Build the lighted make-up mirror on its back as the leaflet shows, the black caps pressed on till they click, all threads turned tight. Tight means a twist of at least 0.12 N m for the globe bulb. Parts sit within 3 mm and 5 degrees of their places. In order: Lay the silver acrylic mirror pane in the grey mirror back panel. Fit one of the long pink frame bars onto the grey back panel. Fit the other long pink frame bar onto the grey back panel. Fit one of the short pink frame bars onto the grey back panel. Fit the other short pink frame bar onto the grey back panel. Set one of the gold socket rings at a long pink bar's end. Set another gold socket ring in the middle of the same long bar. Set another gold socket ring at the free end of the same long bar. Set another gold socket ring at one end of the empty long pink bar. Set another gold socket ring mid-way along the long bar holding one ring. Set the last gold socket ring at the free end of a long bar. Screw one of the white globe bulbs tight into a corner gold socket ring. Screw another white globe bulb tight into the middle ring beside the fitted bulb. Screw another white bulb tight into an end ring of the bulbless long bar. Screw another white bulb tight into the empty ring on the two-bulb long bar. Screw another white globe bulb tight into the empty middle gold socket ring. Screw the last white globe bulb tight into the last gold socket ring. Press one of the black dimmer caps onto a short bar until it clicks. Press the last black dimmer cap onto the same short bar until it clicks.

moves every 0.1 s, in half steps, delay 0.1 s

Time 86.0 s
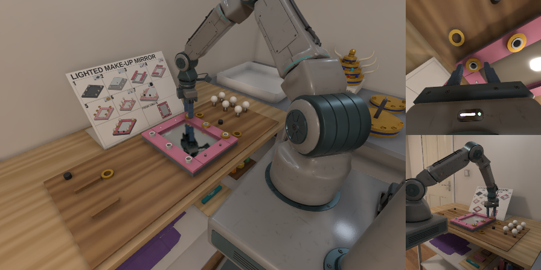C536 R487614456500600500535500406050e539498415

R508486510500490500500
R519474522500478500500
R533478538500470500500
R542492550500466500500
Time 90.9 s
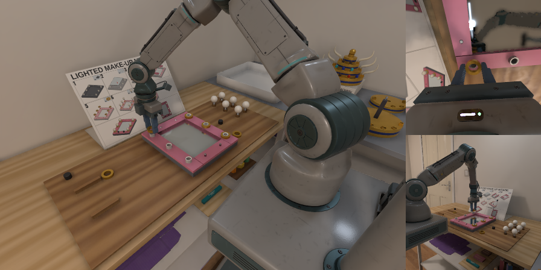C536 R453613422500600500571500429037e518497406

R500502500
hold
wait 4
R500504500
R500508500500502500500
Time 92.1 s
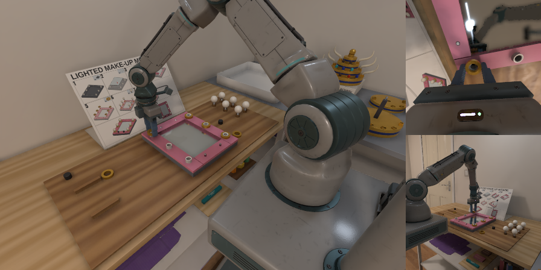C536 R453615421500600500557500418037e516497405

R500506500500540500500
R500504500500538500500
R500500500500526500500
hold
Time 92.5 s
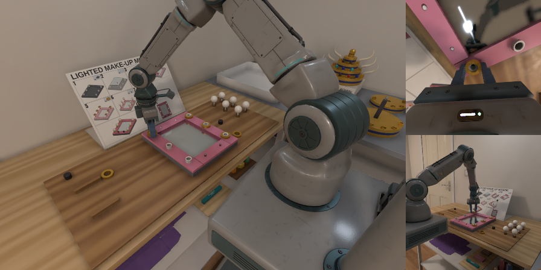C536 R453616421500600500535500406037e514497403

hold
hold
R500508500
R500514500
R500514500
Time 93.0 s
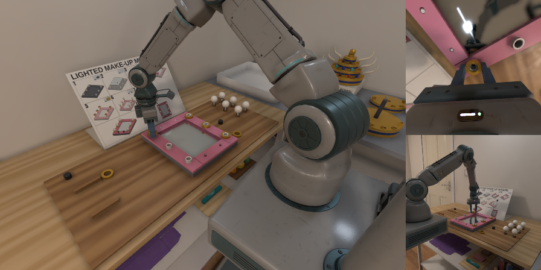C536 R453617422500600500534500406037e513497403

hold
hold
R500502500500500500513
hold
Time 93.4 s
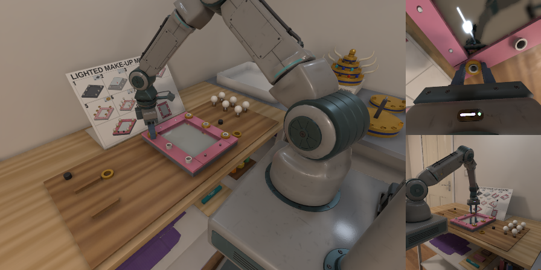C536 R452618422500600500535500406037e513498403

hold
hold
R502494498
R502480498
R500476500
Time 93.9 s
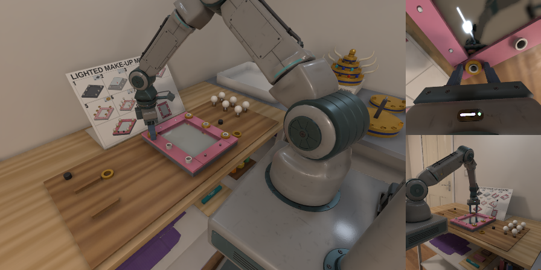C536 R453618422500600500535500406050e513498403

R500484500
hold
hold
R488482482500494500500
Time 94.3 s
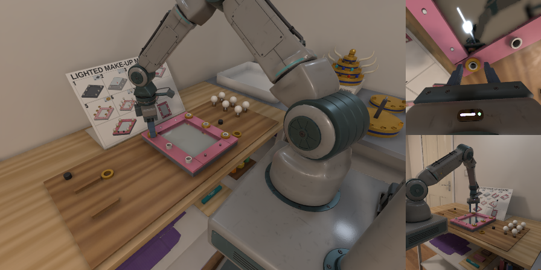C536 R453614421500600500535500406050e514496402

R475468461500486500500
R456472434500482500500e483488477
R446490416500480500500
R440500407500478500500
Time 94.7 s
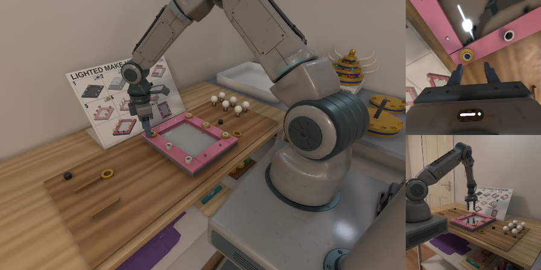C536 R446610412500600500543500410050e511494398

R437500403500478500500
R440500405500478500500
R440500405500478500503
R440502405500478500500
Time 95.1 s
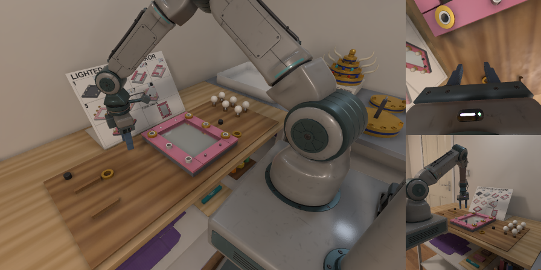C536 R434610393500600500557500418050e501495390

R443508410500478500500
R458524433498482500500
R473536461498488500500
R488532484500494500500
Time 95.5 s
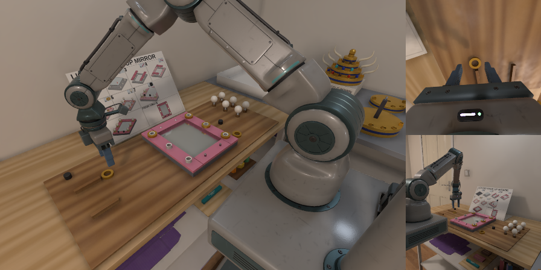C536 R424613377500600500567500426053e492501384

R495520495500496502500
hold
hold
R500500502
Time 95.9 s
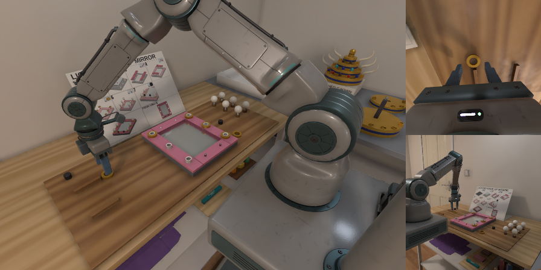C536 R423617376500600500569500428053e491502384

hold
hold
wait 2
R502524500
R502544500500500498500e485530507
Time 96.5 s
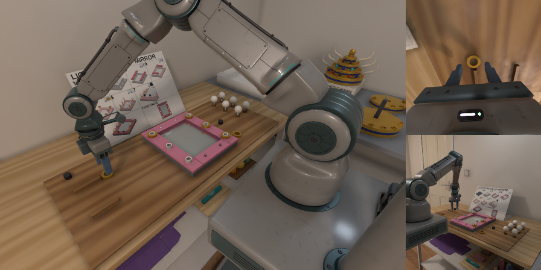C536 R423618376500600500569500428053e490503384

R502548500e483534508
R500534500
R502518500
hold
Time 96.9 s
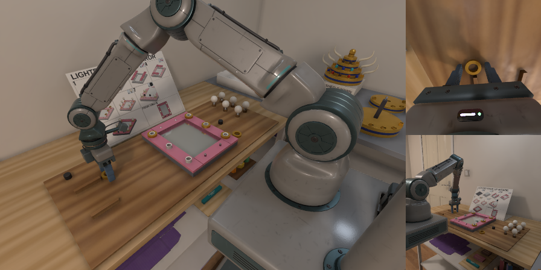C536 R423625376501600500569500428053e488508385

hold
R500502500500500500460
R500502500500500500460
R500502500500500500460
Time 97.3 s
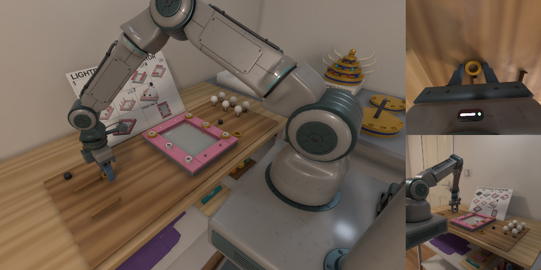C536 R423625376500600500569500428037e488508385

R500502500500500500490
R500502500500500500490
R500502500500500500490
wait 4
R500470500
R502436502
R521412512
R545418525498498500500
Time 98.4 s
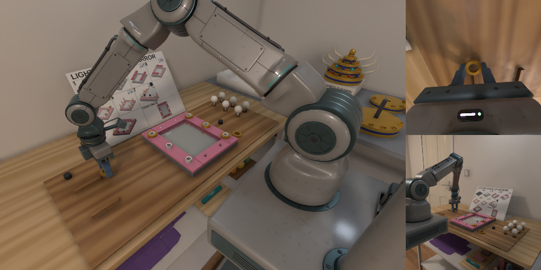C536 R423617376500600500569500428037e492501385

R569446542
R587474550
R596494554
R599498556502498500500e568466528
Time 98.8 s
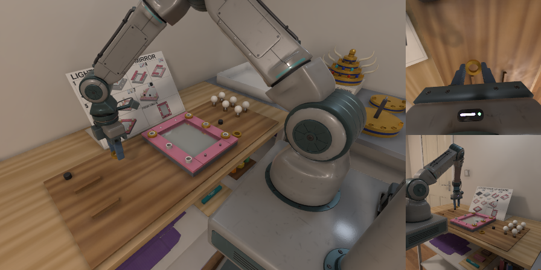C536 R438608384500600500570500428037e506490389

R599502558
R599502556
R597500556
R592502553
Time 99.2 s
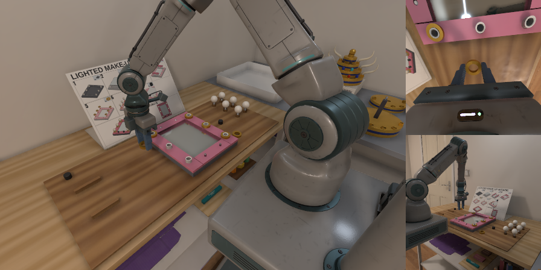C536 R455608394500600500571501429037e516485393

R571516541
R547530526
R521530512500498498500
R507518505
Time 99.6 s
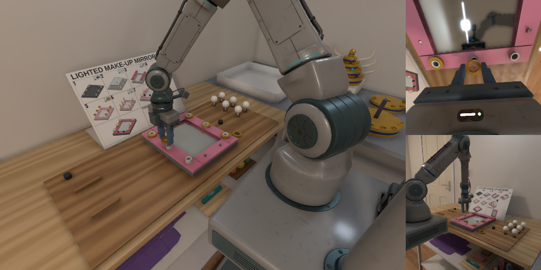C536 R471612403500600500571500429037e525484397

hold
hold
R500502500
hold
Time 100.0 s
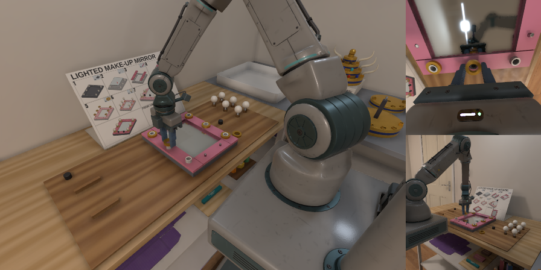C536 R471613403500600500571500430037e524484397

hold
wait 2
R500502500
R498506500500504500500
R498510498500516500500
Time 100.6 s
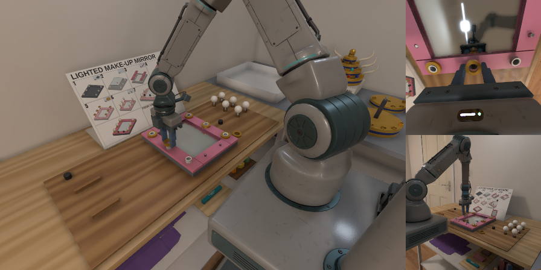C536 R471614403500600500571500430037e524485397

R500510498500530500500
R500506498500540500500
R500502500500542500500
R500502500500542500500
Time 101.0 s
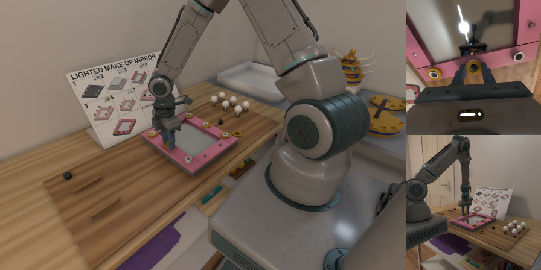C536 R471615403500600500557500418037e522484396

R500502500500538500500
R500502500500524500500
hold
hold
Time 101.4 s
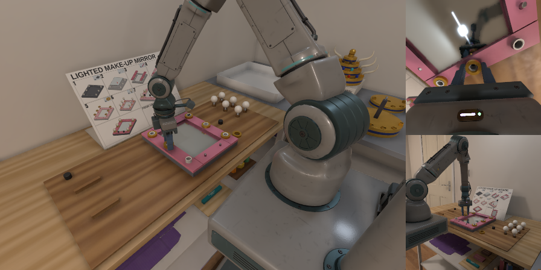C536 R471616403500600500535500406037e519484394

R500508500
R500514500
R500512500
hold
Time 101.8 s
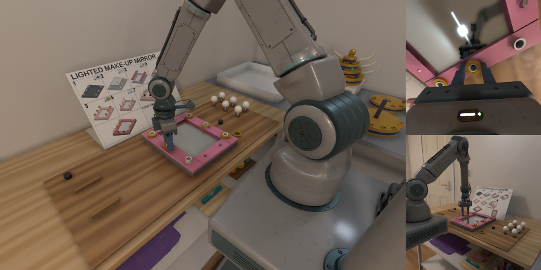C536 R471618403500600500535500406037e518485394

hold
hold
R500502500500500500513
hold
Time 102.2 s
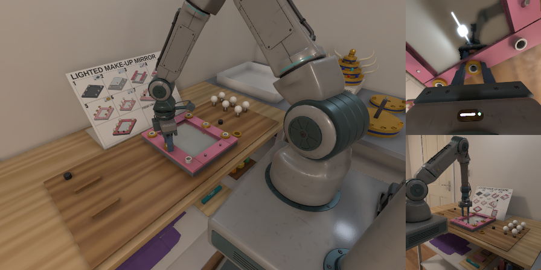C536 R471618403500600500535500406050e518485394

hold
hold
R502494500
R502480500
R500476500
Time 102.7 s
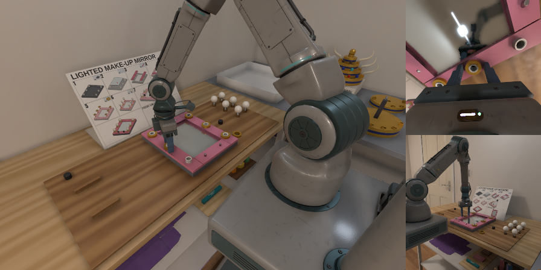C536 R471616403500600500535500406050e519484394

hold
hold
R500500500
hold
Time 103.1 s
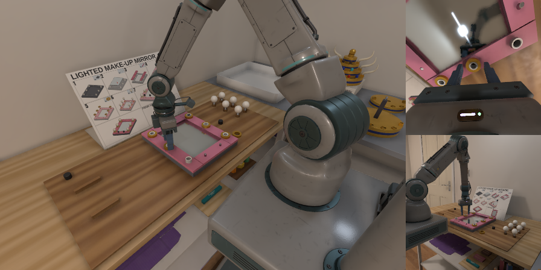C536 R471614403500600500535500406050e520483393

R504496501
R523482509500496500500
R548470520500490500500
R579474533500484502500
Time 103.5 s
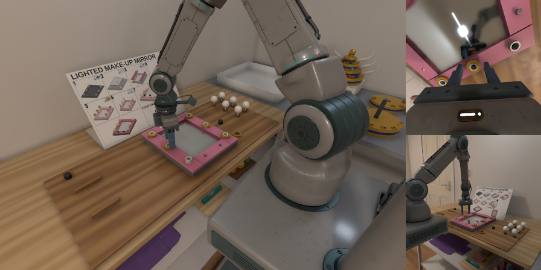C536 R475611405500600500538500407050e525480393

R600490543500482500500
R609498547500482500500e582488520
R609500549500484500500
R611500549500484500500
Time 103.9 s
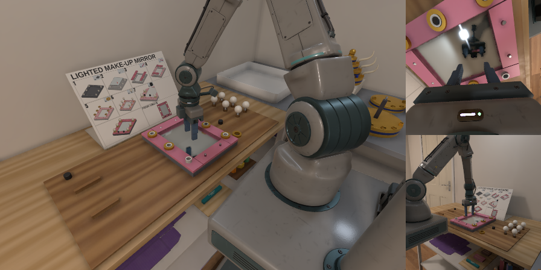C536 R496610414500600500549500413050e541477396

R611500549500482500500
R611500547500482498500
R611500547500482498500
R609502547500482500500
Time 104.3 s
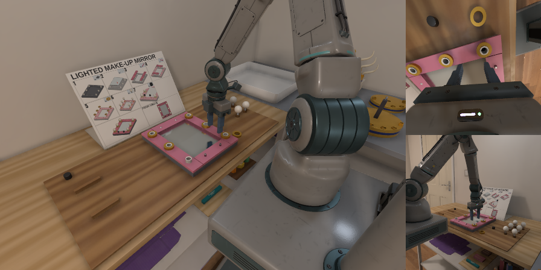C536 R519610423500600500559500420050e558476398

R605508546502482500503
R584526536502484500500
R555542525500488500500
R525540513500492498500
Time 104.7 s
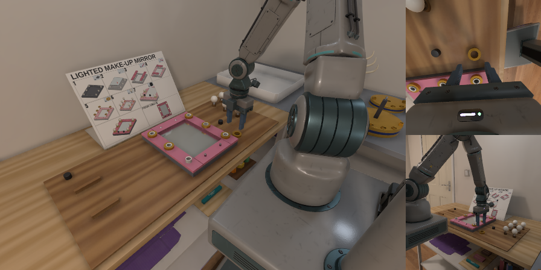C536 R536614430499600500568500427053e570479401

R510524506
R500510498
hold
R500502500
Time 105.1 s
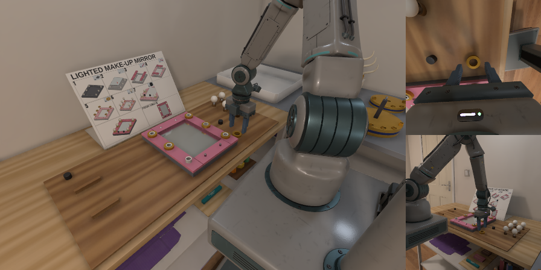C536 R538618431500600500569500428053e569481403

hold
hold
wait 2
R498520500500500502500
R498538500
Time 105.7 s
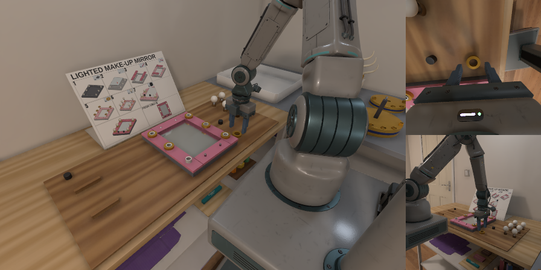C536 R537619431500600500569500428053e568482404

R500542500
R500528500
hold
R500504500
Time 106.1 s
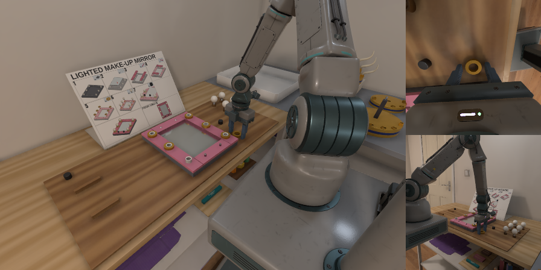C536 R537625431500600500569500428053e565486408

R500502502500500500460
R500502502500500500460
R500502502500500500460
R498502500500500500490
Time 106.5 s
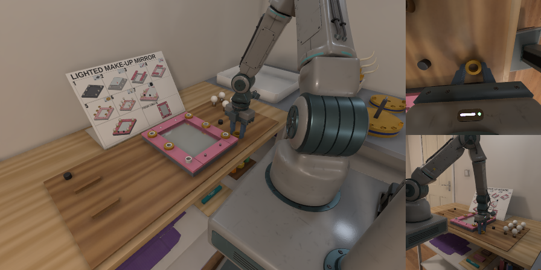C536 R538625431500600500569500428037e565486408

R500502500500500502490
R500502500500500502490
hold
hold
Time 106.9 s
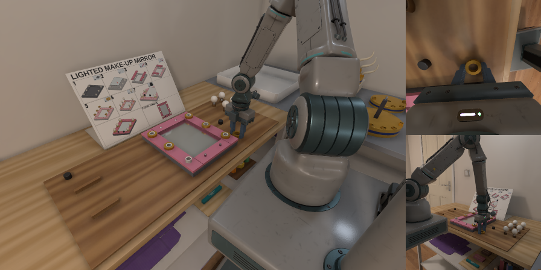C536 R537625431500600500569500428037e566486408

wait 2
R500470500
R497438497
R484414483500498500500
R463420463
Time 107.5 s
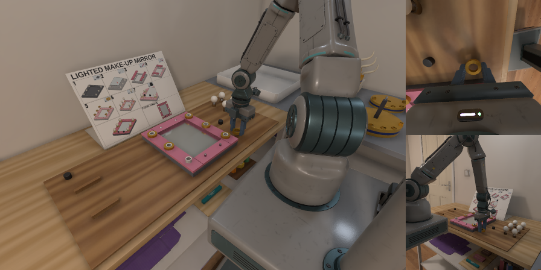C536 R537617431499600500569501428037e569479401

R442446443500498498500
R428476428e451472472
R421494421
R421500421
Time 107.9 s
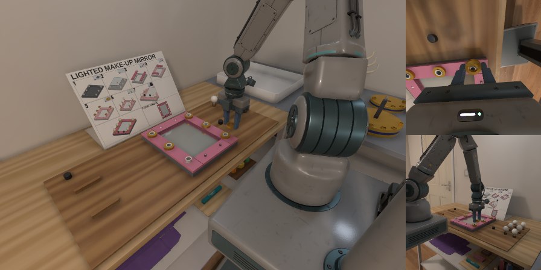C536 R525608419500600500570500428037e560472394

R421500421
R421500421
R419500422498498502500
R421500421
